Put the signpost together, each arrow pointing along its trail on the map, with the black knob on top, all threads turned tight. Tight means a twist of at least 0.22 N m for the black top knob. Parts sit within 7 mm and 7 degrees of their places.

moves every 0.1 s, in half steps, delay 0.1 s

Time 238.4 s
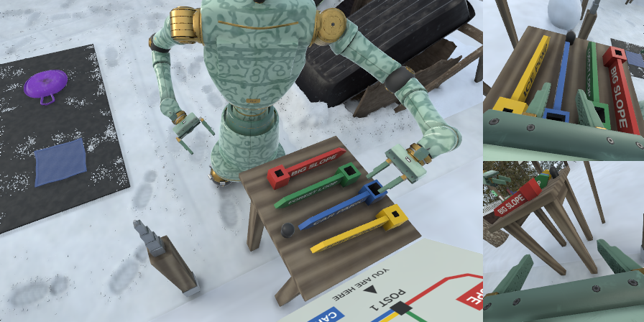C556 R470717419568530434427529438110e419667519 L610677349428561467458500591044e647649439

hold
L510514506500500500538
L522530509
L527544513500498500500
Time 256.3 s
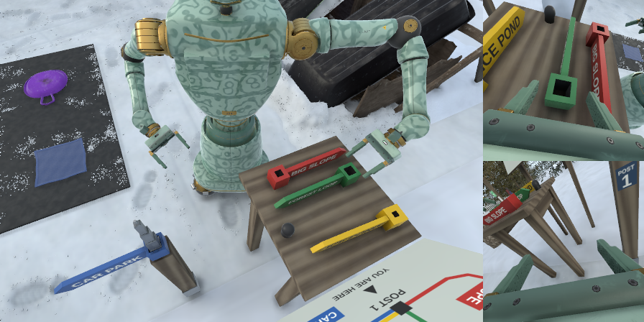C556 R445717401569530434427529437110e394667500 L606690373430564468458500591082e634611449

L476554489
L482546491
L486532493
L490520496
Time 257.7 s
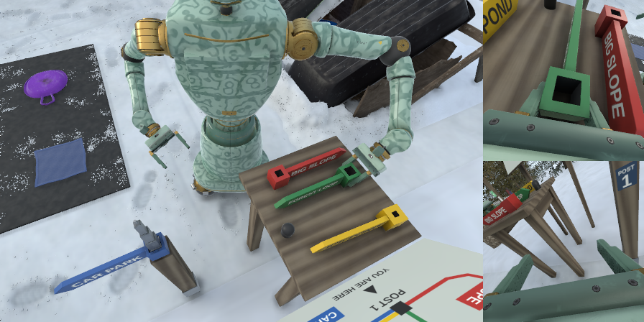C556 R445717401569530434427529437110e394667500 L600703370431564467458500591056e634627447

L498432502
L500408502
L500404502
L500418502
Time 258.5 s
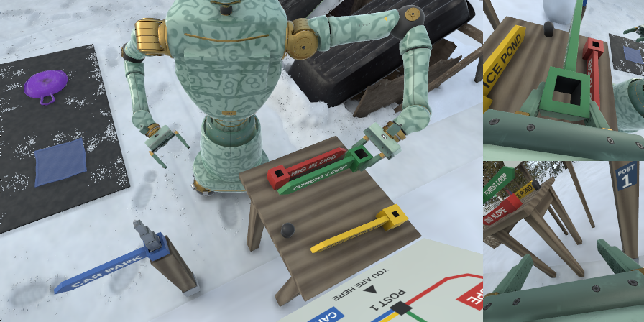C556 R445717401569530434427529437110e394667500 L600678370431565467457500590056e633604449

hold
hold
B504496494
B510489484
B517482473
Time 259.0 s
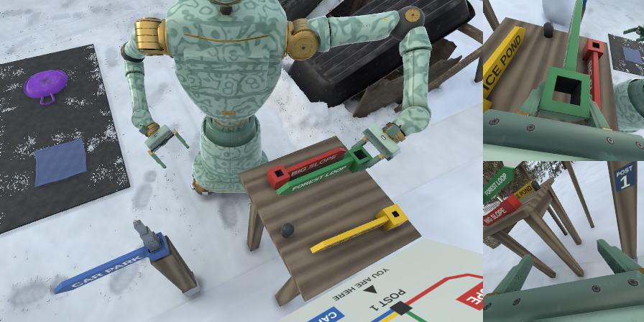C556 R443716401568530433427528438110e393667501 L598678368430564468459501591056e632604448

B522476464
B525472459
B527470456
B526471458
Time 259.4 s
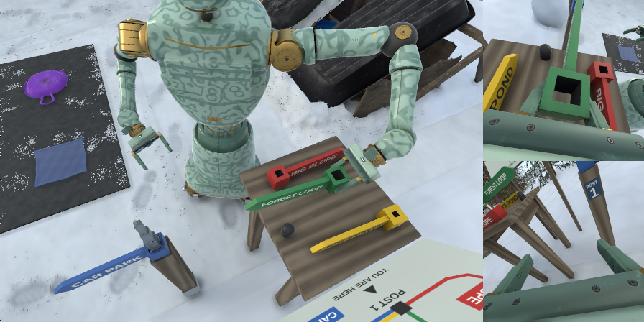C556 R423717397560530426420529447110e386667502 L574678348427565476469500595056e618604426

B523475463
B518480470
B512487481
B505494492
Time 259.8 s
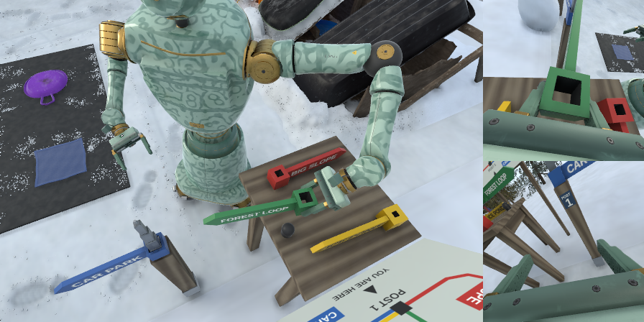C556 R406717396553530421416529455110e378667505 L551678332426565483478500598056e600604403

hold
hold
L500498500500500502500
hold
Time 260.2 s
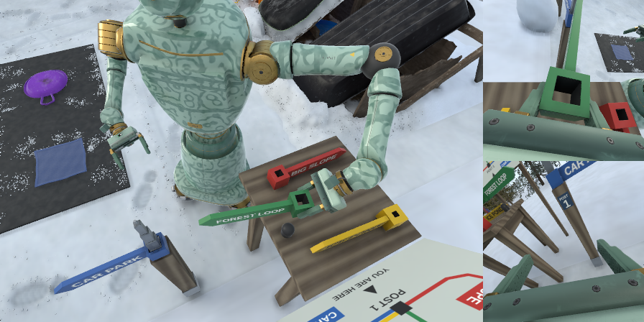C556 R404717396552530420415529456110e377667505 L548678331425564484479501598056e598604400

hold
hold
hold
hold
Le502508502
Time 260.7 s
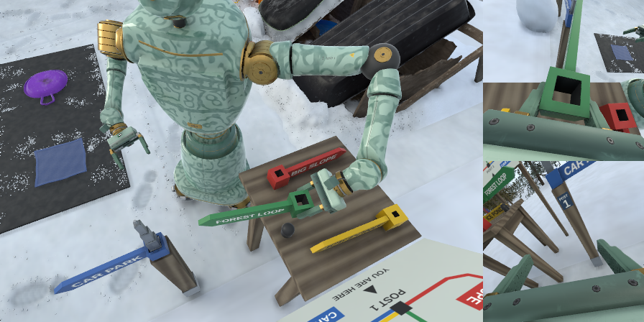C556 R404717396552530420415529456110e377667505 L548678330425564484479500598056e598604400

Le506518510
Le511530518
L500498502e511532518
Le506526510
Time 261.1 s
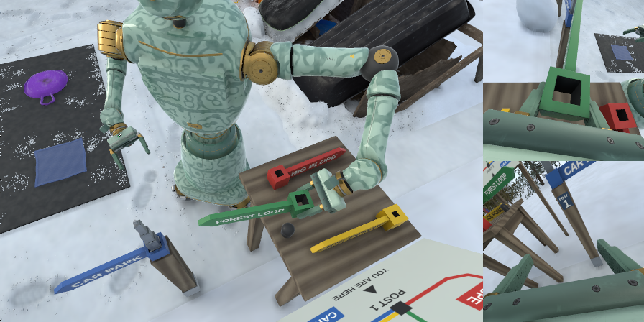C556 R404717396552530420415529456110e377667505 L548678330425564484479500598056e599608402

Le504520508
L500500500e504522508
Le504522508
Le504522510
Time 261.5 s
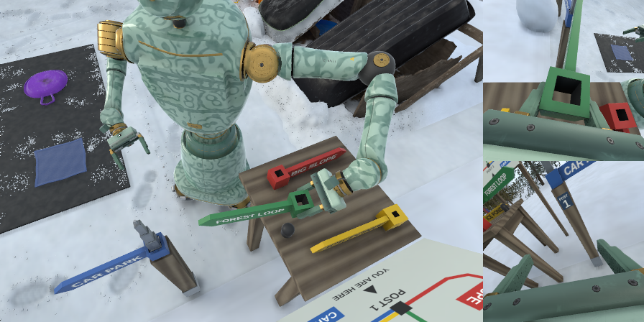C556 R404717396552530420415529456110e377667505 L548678330425564484480500598056e600613404

hold
Le502514504
hold
Le502516506
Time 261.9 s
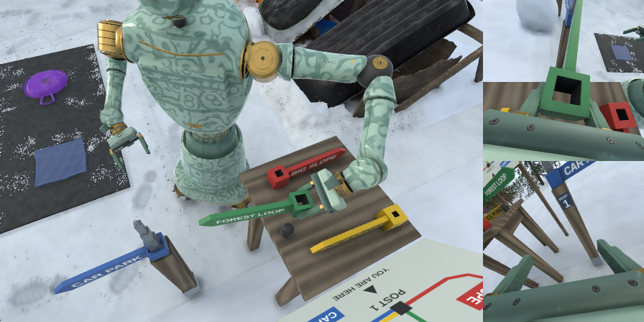C556 R404717396552530420415529456110e377667505 L548678330425564484480500598056e601616406

hold
Re500498500 Le502516506
hold
Re502500500 Le500516504
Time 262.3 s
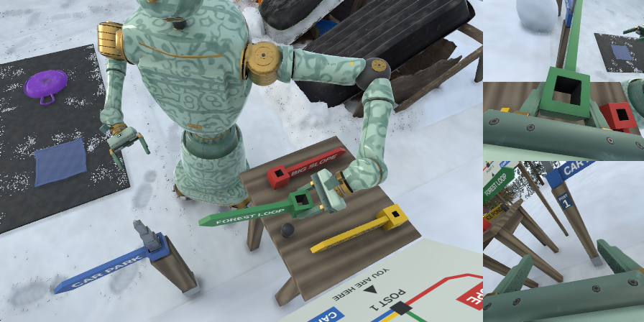C556 R404717396552530420415529456110e376667505 L548678330425564484480500598056e601619407

hold
Re500500500 Le500518506
hold
Re500500500 Le500518506
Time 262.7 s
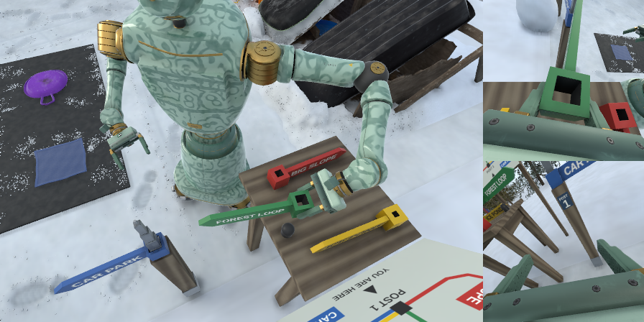C556 R404717396552530420415529456110e377667505 L548678330425564485480500598056e601623408

Le498520506
L498494498e498518504
L489480486
L477460473
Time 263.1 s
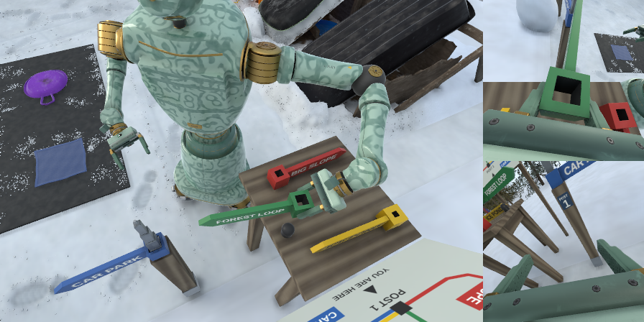C556 R404717396552530420415529456110e377667505 L548678330425564484480500598056e601626409

L462442459
L452432452
L446428450500498500500
L444428452498492500500
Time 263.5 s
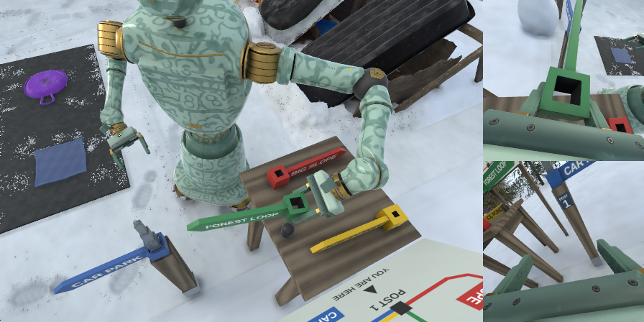C556 R404717396552530420415529456110e377667505 L542669323425564484480500598056e600623400

L446436458498482502500
L451444464500472502500
L455452470500466502500
L455456474498464502500
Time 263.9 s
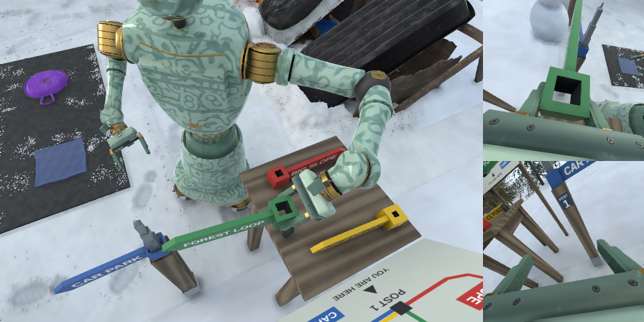C556 R404717396552530420415529456110e377667505 L529654312428565475467500594056e597619393

L455458478498464502500e495482486
L453460480498464502500e491476480
L449462486500464500500e485474473
L448466490500464500500e483474469
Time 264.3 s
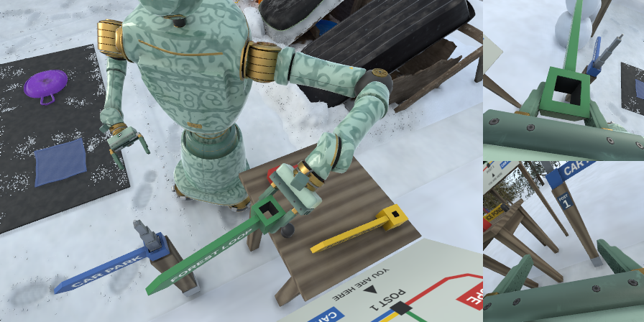C556 R404717396552530420415529456110e377667505 L519645307438564456442500582056e596615389

L444470494498464502500e475468467
L444472498498466502500
L444474504500466502500
L442478508500464502500
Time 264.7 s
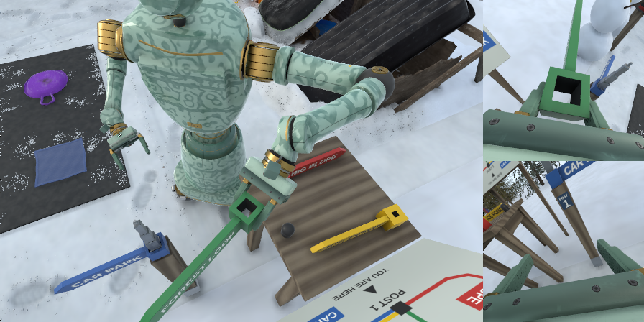C556 R404717396552530420415529456110e377667505 L507638305452565441423501563056e591608382

L443484514498464502500
L443486518498466502500e438448450
L445490524498466502500e428436455
L447494526498464502500e420436457
